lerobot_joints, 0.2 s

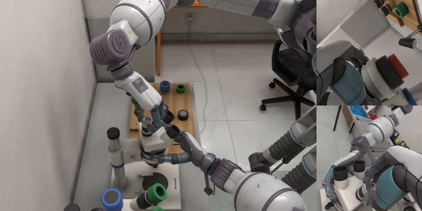R joints 124 6 -98 71 -40 79 103, 647 218 1187, 1 -2 -100, -74 68 -2, 23, tips 18 34 153, 35 76 155, 9 79 154. L joints 103 76 -120 131 101 37 -128, 622 214 1066, 99 -4 10, 4 100 0, 82, tips 21 -7 153, 34 -109 155, 9 -109 155. Torso joints 499. Base. Camera 618 868 1893, 0 -71 -70, -100 1 0
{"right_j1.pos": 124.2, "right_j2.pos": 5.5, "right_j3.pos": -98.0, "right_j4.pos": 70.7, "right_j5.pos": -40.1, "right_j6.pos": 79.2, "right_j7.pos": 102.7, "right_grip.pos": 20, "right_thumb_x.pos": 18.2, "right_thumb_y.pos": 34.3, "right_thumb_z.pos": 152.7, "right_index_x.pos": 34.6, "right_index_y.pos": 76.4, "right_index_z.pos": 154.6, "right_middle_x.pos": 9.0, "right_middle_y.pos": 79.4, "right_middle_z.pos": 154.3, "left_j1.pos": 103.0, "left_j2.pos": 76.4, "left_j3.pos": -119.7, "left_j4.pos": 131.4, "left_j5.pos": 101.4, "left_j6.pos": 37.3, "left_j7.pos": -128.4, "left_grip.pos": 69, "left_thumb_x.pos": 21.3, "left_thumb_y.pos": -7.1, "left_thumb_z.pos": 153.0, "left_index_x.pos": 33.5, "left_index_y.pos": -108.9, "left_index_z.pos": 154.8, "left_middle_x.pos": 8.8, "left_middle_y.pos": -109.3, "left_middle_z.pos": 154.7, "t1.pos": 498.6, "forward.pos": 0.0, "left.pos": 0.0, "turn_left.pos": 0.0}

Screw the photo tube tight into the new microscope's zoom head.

{"right_j1.pos": 128.3, "right_j2.pos": 11.7, "right_j3.pos": -102.5, "right_j4.pos": 82.3, "right_j5.pos": -43.1, "right_j6.pos": 58.7, "right_j7.pos": 125.9, "right_grip.pos": 6, "right_thumb_x.pos": 25.6, "right_thumb_y.pos": 65.5, "right_thumb_z.pos": 141.8, "right_index_x.pos": 31.2, "right_index_y.pos": 60.3, "right_index_z.pos": 148.8, "right_middle_x.pos": 8.1, "right_middle_y.pos": 63.3, "right_middle_z.pos": 147.7, "left_j1.pos": 102.9, "left_j2.pos": 76.4, "left_j3.pos": -119.7, "left_j4.pos": 131.5, "left_j5.pos": 101.6, "left_j6.pos": 37.5, "left_j7.pos": -128.6, "left_grip.pos": 56, "left_thumb_x.pos": 22.4, "left_thumb_y.pos": -34.6, "left_thumb_z.pos": 150.9, "left_index_x.pos": 33.1, "left_index_y.pos": -96.4, "left_index_z.pos": 154.7, "left_middle_x.pos": 8.3, "left_middle_y.pos": -96.7, "left_middle_z.pos": 153.5, "t1.pos": 498.6, "forward.pos": 0.0, "left.pos": 0.2, "turn_left.pos": 0.0}
